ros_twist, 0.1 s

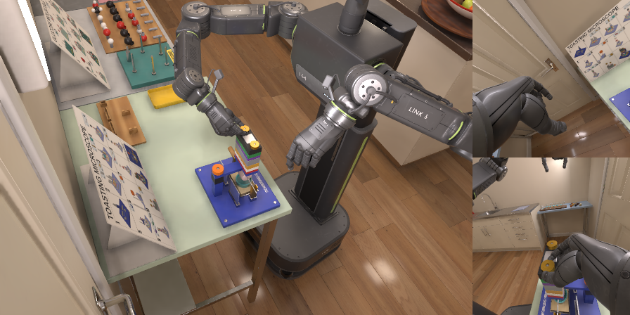R 410 6 245, -71 28 -65, 37 93 0, 10, tips 10 24 104, 13 57 105, 5 37 54, -8 34 49, -18 34 44. L 471 280 420, 0 0 -100, -100 4 0, 33, tips 13 -8 105, 12 -70 105, 5 -37 62, -9 -34 56, -18 -32 50. Base. Camera 926 606 1046, -41 -50 -76, -81 58 6

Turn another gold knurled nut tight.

right_twist: {linear: {x: 0.000, y: 0.000, z: 0.000}, angular: {x: 0.00, y: 0.00, z: 0.00}}
right_gripper: {position: 0.000}
right_thumb: {thumb_x: 0.009, thumb_y: 0.021, thumb_z: -0.021}
right_index: {index_x: 0.007, index_y: -0.028, index_z: -0.020}
right_middle: {middle_x: 0.000, middle_y: 0.000, middle_z: 0.000}
right_ring: {ring_x: 0.000, ring_y: 0.000, ring_z: 0.000}
right_little: {little_x: 0.000, little_y: 0.000, little_z: 0.000}
left_twist: {linear: {x: 0.000, y: 0.000, z: 0.000}, angular: {x: 0.00, y: 0.00, z: 0.00}}
left_gripper: {position: 0.033}
left_thumb: {thumb_x: 0.000, thumb_y: 0.000, thumb_z: 0.000}
left_index: {index_x: 0.000, index_y: 0.000, index_z: 0.000}
left_middle: {middle_x: 0.000, middle_y: 0.000, middle_z: 0.000}
left_ring: {ring_x: 0.000, ring_y: 0.000, ring_z: 0.000}
left_little: {little_x: 0.000, little_y: 0.000, little_z: 0.000}
cmd_vel: {linear: {x: 0.000, y: 0.000}, angular: {z: 0.00}}
